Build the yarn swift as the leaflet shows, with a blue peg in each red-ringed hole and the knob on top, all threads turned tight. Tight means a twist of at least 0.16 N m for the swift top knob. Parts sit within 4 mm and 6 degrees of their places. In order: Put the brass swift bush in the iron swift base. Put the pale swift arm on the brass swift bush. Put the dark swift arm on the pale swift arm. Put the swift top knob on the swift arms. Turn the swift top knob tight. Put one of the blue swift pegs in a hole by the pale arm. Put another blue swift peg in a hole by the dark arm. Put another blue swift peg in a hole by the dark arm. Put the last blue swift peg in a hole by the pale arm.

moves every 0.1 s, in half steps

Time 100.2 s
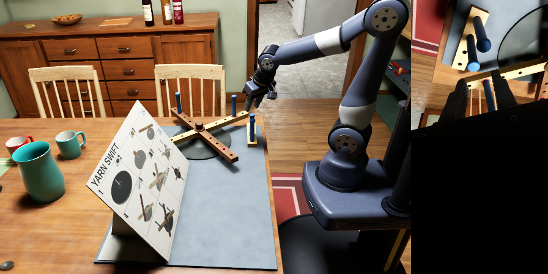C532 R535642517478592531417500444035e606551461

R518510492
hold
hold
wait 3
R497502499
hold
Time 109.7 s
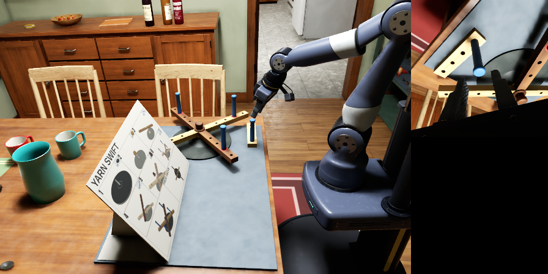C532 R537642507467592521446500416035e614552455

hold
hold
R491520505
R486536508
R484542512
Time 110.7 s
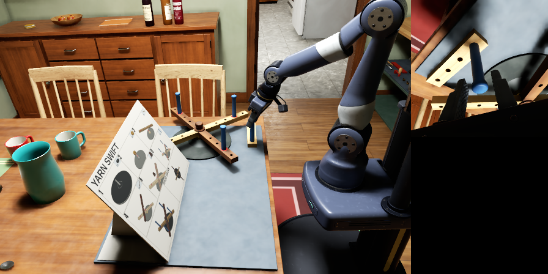C532 R533653509468592521446500416035e604551462

hold
R498504501499500498465
hold
R496502500
hold
R497502502
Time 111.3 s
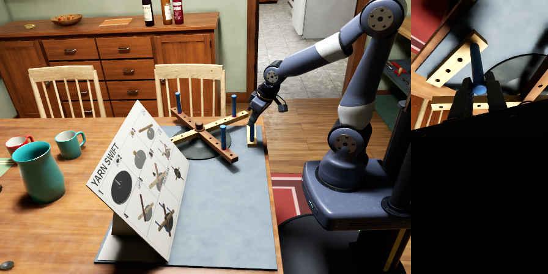C532 R533653509468593520446500416019e604551462

hold
hold
hold
R497480502500500500509
R494456501500496500500
R485448497500484500500
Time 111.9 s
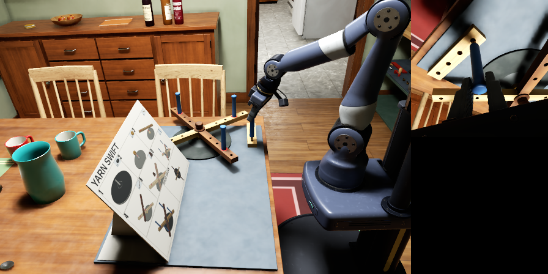C532 R533647509467592520448500414020e607551460

R472452495500474500509
R458458494500468500500
R447466491499464498500
R438474492499464498500
R432480490498464501500
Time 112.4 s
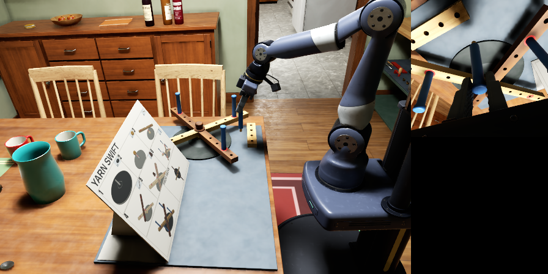C532 R520636507464593509478500402020e604551462

R427482488498464501500
R427482488498464501500
R424484488500464500500
R424486488500466500500
R420488488498464501500
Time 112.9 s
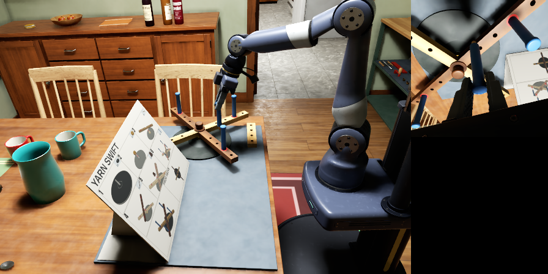C532 R500631503463593495512500401020e589552470

R421488490499464503500
R420488488501464502500
R421490487500466500500
R420492488498464501500
R420492488498464501500
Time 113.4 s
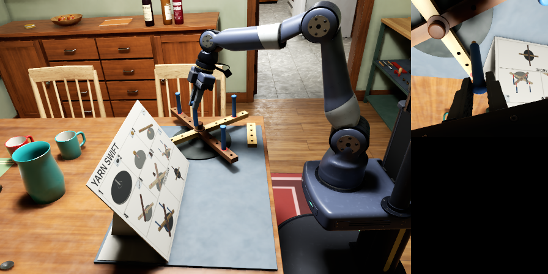C532 R479628499466593483545500411020e571557477

R422494489500464500500
R422496489500464500500
R428498490498466501500
R428500490498464501500
R432502490498464501500
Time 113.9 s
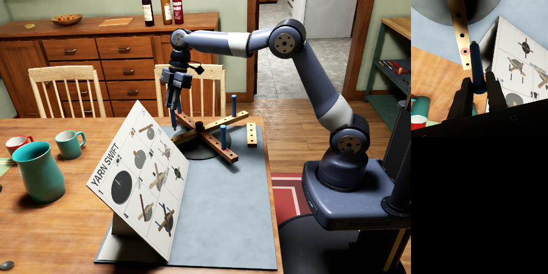C532 R459626496475593472573499432020e550569483

R436506492500466500500
R444510495501468502500
R451516495499468503500
R465514499498478501500
R475514500500484500500
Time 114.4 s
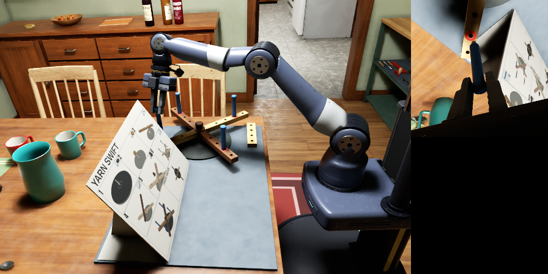C532 R449629494482592466588499452020e534586487

R485514502500488500500
R488518502500490500500
R490528503500492500500
R493532504
R493522504
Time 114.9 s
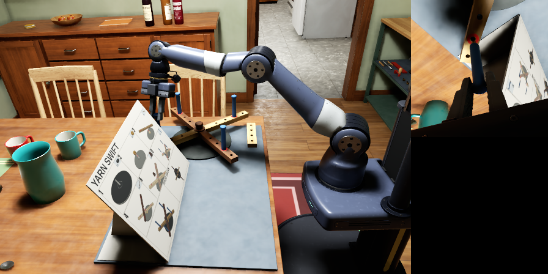C532 R447636494485592465592500460020e531590488

hold
hold
hold
R495508503
R494514501501500502500
R492514502
